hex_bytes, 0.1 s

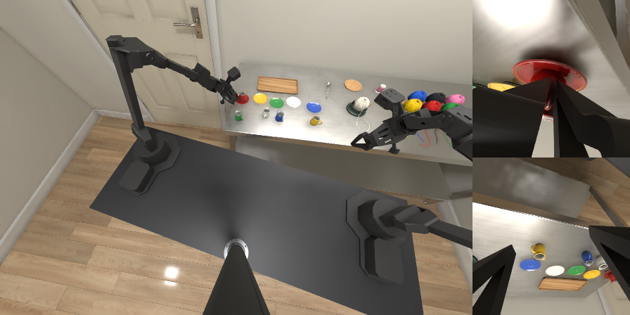R 426 456 287, -16 94 32, -91 -1 -42, 66. L 5 630 664, 59 73 35, -51 0 86, 4. Camera 665, 0 90 43, 100 0 0

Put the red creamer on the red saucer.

800800800800800800000800800800800800800FFF
